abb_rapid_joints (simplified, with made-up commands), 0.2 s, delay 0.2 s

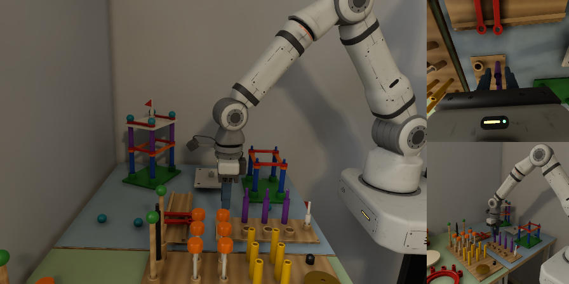R joints -16 32 109 0 40 15, 548 140 61, 0 0 -100, 3 -100 0, 30. Torso joints 404. Camera 585 856 433, 0 -96 -29, -100 -1 4
MoveAbsJ [-16.0,31.8,108.6,-0.2,39.8,14.6], v10, fine, tool0;
g_MoveTo 29.8;
Set_torso [403.8];

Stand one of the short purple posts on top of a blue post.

MoveAbsJ [-16.0,32.4,109.0,0.1,38.6,14.6], v20, fine, tool0;
